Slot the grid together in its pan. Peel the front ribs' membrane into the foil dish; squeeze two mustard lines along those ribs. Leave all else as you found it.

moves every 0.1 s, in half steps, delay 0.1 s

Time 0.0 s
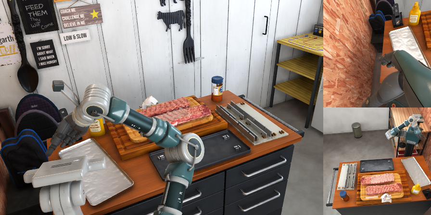C529 R410620414435565460474530592096t515488623i521606624m504606625r487607622l472604602e507637422

R497500497
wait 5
Re503500503
hold
Re507496504
Re508494506
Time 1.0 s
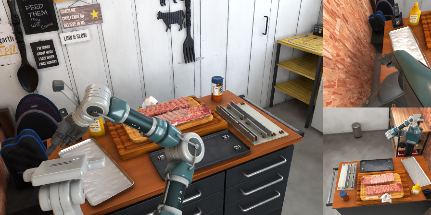C529 R410620414435565460474530592096t515488623i521606624m504606625r487607622l472604602e507637423

R497502497e510492504
Re511492506
Re510490507
R497500500e510490507
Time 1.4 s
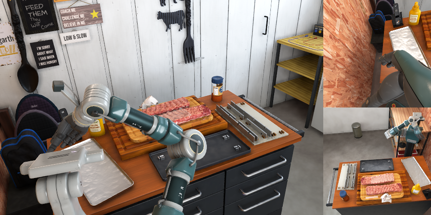C529 R410620414435565460474530592096t515488623i521606624m504606625r487607622l472604602e509634424

Re511490506
Re511488506
Re511486506
Re513486504
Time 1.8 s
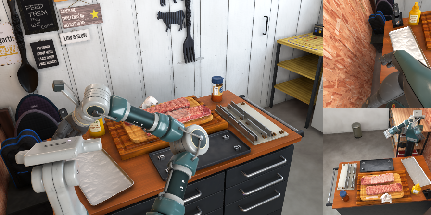C529 R410620414435565460474530592096t515488623i521606624m504606625r487607622l472604602e511631425

Re513488504
Re511488506
Re511486506
Re513486504
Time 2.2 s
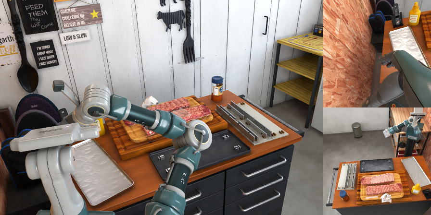C529 R410620414435565460474530592096t515488623i521606624m504606625r487607622l472604602e513629426

R497502500e511486503
Re513486502
Re511486500
Re510488502
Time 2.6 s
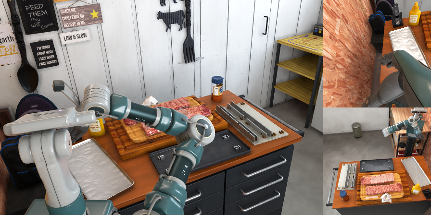C529 R410620414435565460474531591096t515488623i521606624m504606625r487607622l472604602e516625427

R499498499e510488502
Re510486502
Re510486499
Re508488500
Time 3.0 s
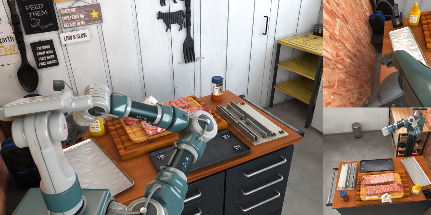C529 R410620414435565460474531591096t515488623i521606624m504606625r487607622l472604602e517622427

hold
R496500499e504492499
Re504494499
hold
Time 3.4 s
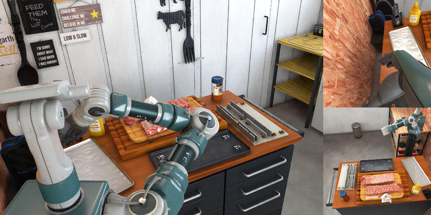C529 R410620414435565460473531591096t515488623i521606624m504606625r487607622l472604602e519620427

R497498497e504496499
hold
hold
hold
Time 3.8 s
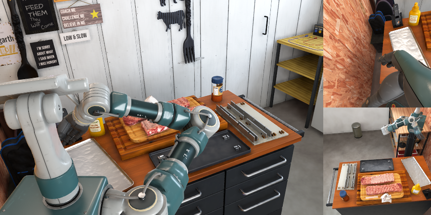C529 R410620414435565460473531591096t515488623i521606624m504606625r487607622l472604602e519618427

hold
hold
B501497500
B504491501
B508481501
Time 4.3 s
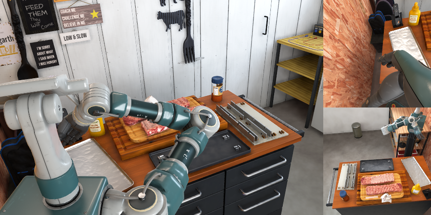C529 R410620414436565460473531591096t515488623i521606624m504606625r487607622l472604602e519618427

B513471502
B516463502
B519457503
B521453503
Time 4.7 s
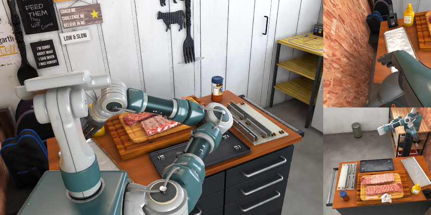C529 R426620419436565459473531591096t515488623i521606624m504606625r487607622l472604602e536619433

B522450503
R497500497 B522449503
B522449503
B521451503
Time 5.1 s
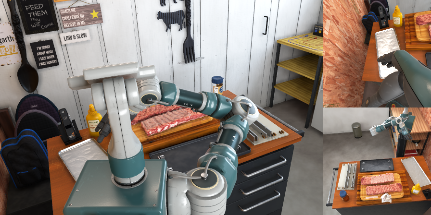C529 R446620426436565459472531591096t515488623i521606624m504606625r487607622l472604602e552619440

B520456503
B517462502
B514469502
B510477502
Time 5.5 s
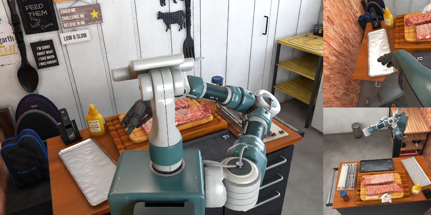C529 R466620434436565458471531591096t515488623i521606624m504606625r487607622l472604602e574618450

B506486501
B502494501
B499496506
B497492516
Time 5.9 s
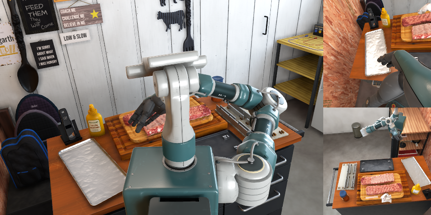C529 R469620434437565458471531591096t515488623i521606624m504606625r487607622l472604602e577618452

B497484527
B496476537
B496470546
B495466554
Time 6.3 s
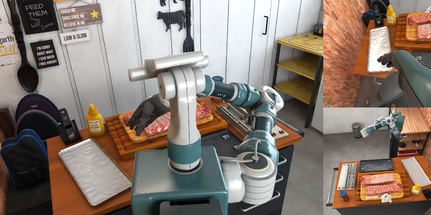C529 R471620429442565451461531587096t515488623i521606624m504606625r487607622l472604602e577619457

B495462562
B494458568
B494455573
B494454577
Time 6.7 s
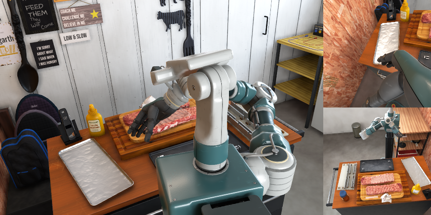C529 R475620420451565442447531579096t515488623i521606624m504606625r487607622l472604602e575619465

B494452579
B494451580
B494452579
B495453577
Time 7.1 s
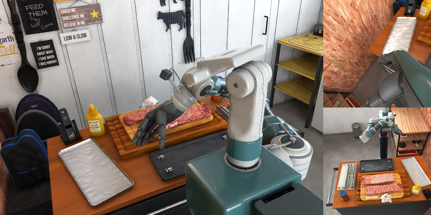C529 R483620410466565432430531564096t515488623i521606624m504606625r487607622l472604602e570619477

B495455574
B494458569
B494462563
B495467556
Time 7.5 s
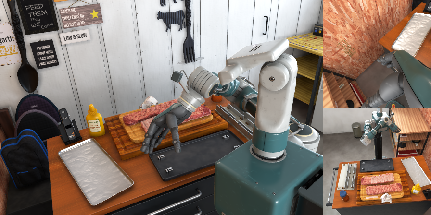C529 R492620402482565426417531547096t515488623i521606624m504606625r487607622l472604602e561619486

B496472547
B496477538
B497483528
B498489518
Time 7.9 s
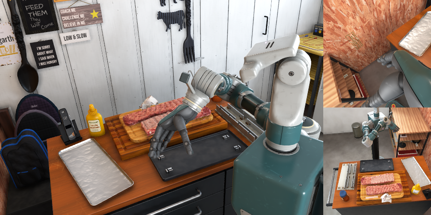C529 R498620398492565424412531536096t515488623i521606624m504606625r487607622l472604602e555618492

B499495508
hold
hold
hold
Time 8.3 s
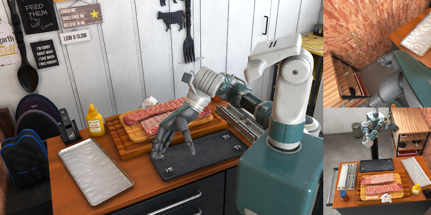C529 R499620398494565424411531534096t515488623i521606624m504606625r487607622l472604602e553618493

hold
hold
Rr500499500
Ri501500500m501500500r500482501l500495503
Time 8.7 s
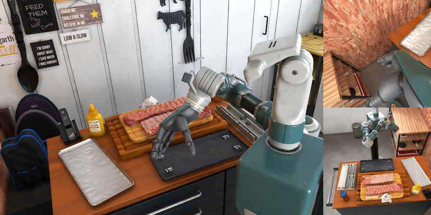C529 R499620398494565424411531534096t515488623i521606624m504606625r487607622l472604602e553618493

Ri502500500r501452490l503467506
Rm502500500r502437461l507440489
Ri502500500r502454449l507441461
Rr502480458l502468454
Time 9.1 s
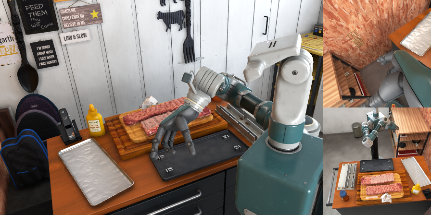C529 R499620398494565424411531534096t515488623i523605624m505606625r489548600l477557603e553618493

Rr501497482l501493467
Rl501501490
R499500499t500502501i500495501m500498500r500500495l501500496
R493508518501510499500t500507501i500489501m500492500
